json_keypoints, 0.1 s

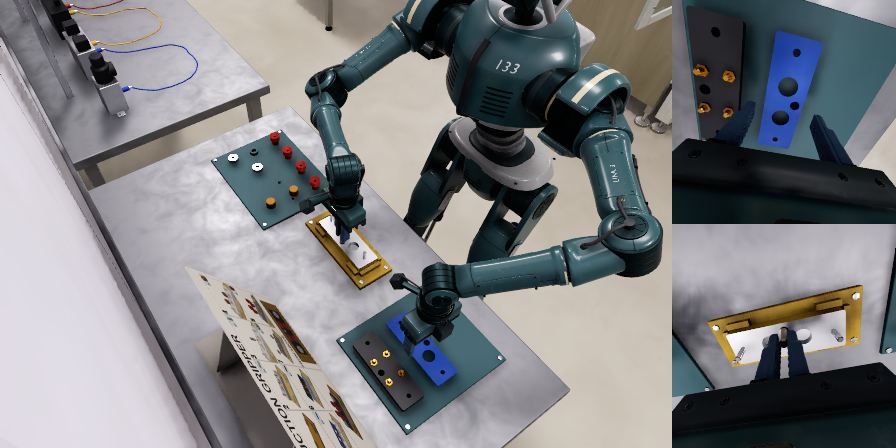R 468 -11 68, 0 0 -100, -2 -100 0, 10. L 487 302 60, 0 0 -100, -100 2 0, 72. Base. Camera 911 584 1035, -36 -51 -78, -82 58 0
{"right": {"points": [468.1, -11.2, 188.4, 468.3, 4.6, 68.5, 467.8, -25.8, 68.3]}, "left": {"points": [487.4, 301.2, 179.6, 441.1, 302.5, 59.8, 533.0, 300.7, 59.5]}, "base": [0.0, 0.0, 0.000]}

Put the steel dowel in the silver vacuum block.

{"right": {"points": [468.5, -11.0, 182.5, 468.1, -1.1, 62.4, 467.7, -21.1, 62.5]}, "base": [-0.1, 0.0, 0.000]}
